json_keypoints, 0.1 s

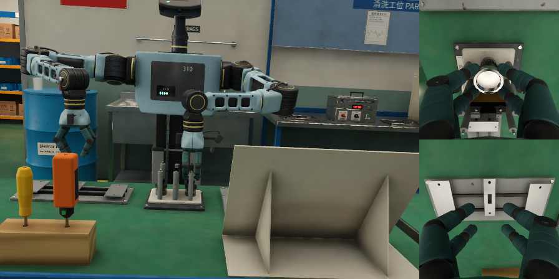R 389 -294 126, 0 0 -100, 0 100 0, 39, tips 18 -28 131, 19 27 131, -19 27 131, -19 -27 131. L 429 64 81, 0 0 -100, 100 -1 0, 23, tips 19 19 131, 19 -21 131, -19 -20 130, -19 19 130. Base. Camera 1563 62 415, -98 4 -19, 4 100 5
{"right": {"points": [388.9, -294.1, 245.7, 388.8, -323.1, 125.6, 389.0, -264.4, 125.8], "thumb": [18.5, -27.6, 130.7], "index": [18.6, 27.3, 130.8], "middle": [-18.6, 27.1, 130.7], "ring": [-18.6, -27.0, 130.6]}, "left": {"points": [429.0, 63.5, 201.3, 450.4, 63.7, 81.3, 407.4, 64.2, 81.3], "thumb": [19.0, 18.5, 130.8], "index": [18.6, -20.6, 130.6], "middle": [-18.6, -20.5, 130.3], "ring": [-18.6, 19.4, 130.4]}, "base": [0.0, 0.0, 0.000]}

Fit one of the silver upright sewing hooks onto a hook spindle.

{"right": {"points": [388.9, -294.2, 245.7, 388.7, -323.4, 125.6, 388.9, -264.2, 125.8], "thumb": [18.5, -28.0, 130.6], "index": [18.6, 28.0, 130.6], "middle": [-18.6, 27.8, 130.6]}, "left": {"points": [428.9, 63.4, 201.5, 449.7, 63.7, 81.5, 408.0, 64.2, 81.5], "thumb": [19.0, 19.6, 130.8], "index": [18.6, -21.6, 130.6], "middle": [-18.6, -21.6, 130.3], "ring": [-18.6, 20.4, 130.3]}, "base": [-0.1, -0.1, 0.000]}
